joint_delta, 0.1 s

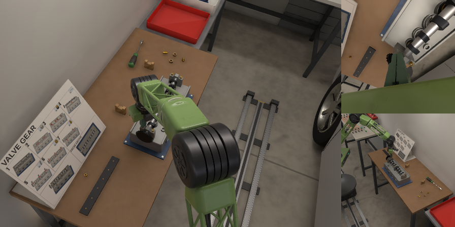R joints 12 34 91 0 55 -11, 872 -166 152, 0 0 -100, -1 -100 0, 0. Torso joints 548. Base. Camera 287 197 1205, 45 -38 -81, -53 -84 11

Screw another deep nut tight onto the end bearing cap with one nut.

R499500500497500297501 B500500500
